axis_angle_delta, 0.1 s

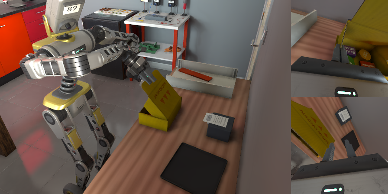R 490 69 271, 72 11 -69, 68 -31 66, 34. L 464 257 115, 94 5 -32, 6 -100 1, 2. Base. Camera 924 -795 841, -39 72 -57, 89 46 -2

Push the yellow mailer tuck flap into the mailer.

right position: -0.2 3.6 -0.3; rotation: -0.81 0.23 0.54 9.2; gripper: 3.8
left position: 0.0 0.0 -0.1; rotation: -0.40 0.85 0.34 0.2; gripper: 0.0
base: 0.0 0.0 0.0
